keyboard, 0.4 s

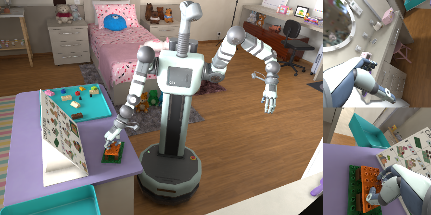R -194 864 965, -2 100 -2, -72 -3 -70, 16, tips 14 19 91, 14 59 92, 6 37 52, -8 36 47. L 577 648 1096, 0 100 0, 12 0 99, 81, tips 13 10 103, 18 -89 104, 3 -90 105, -11 -90 102. Base. Camera 1688, 3 53 85, 100 -6 0

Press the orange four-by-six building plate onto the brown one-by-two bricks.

R> a1 f3 s1 q1 x15
